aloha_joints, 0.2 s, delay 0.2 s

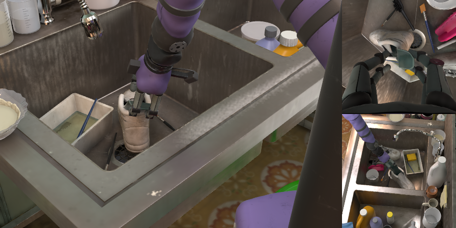R joints -41 51 -10 104 -72 -7 -72, 561 338 162, 38 27 -88, -92 2 -39, 40, tips 18 -28 147, 18 28 147, -18 28 147, -18 -28 147. Torso joints 441. Camera -308 277 796, 79 -1 -61, 0 -100 0
[-0.719, 0.886, -0.173, 1.813, -1.248, -0.129, -1.258, 0.32, 0.018, -0.028, 0.147, 0.018, 0.028, 0.147, -0.018, 0.028, 0.147, -0.018, -0.028, 0.147, 0.441]

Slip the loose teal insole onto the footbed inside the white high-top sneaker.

[-0.731, 0.884, -0.192, 1.822, -1.229, -0.141, -1.267, 0.32, 0.018, -0.028, 0.147, 0.018, 0.028, 0.147, -0.018, 0.028, 0.147, -0.018, -0.028, 0.147, 0.441]
